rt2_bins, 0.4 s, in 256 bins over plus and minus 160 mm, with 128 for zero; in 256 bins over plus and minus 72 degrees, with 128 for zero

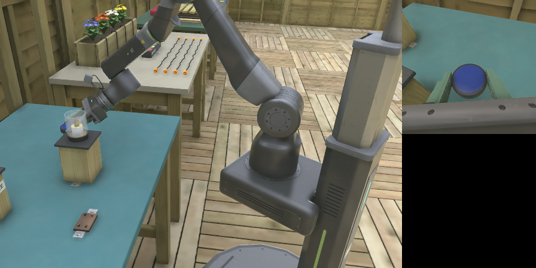R 616 331 95, 39 74 -54, 88 -47 -1, 56. Base. Camera -322 853 628, 54 -69 -48, -77 -63 4

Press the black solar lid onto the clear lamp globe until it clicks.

0 102 136 201 128 128 135 143 128 128 128
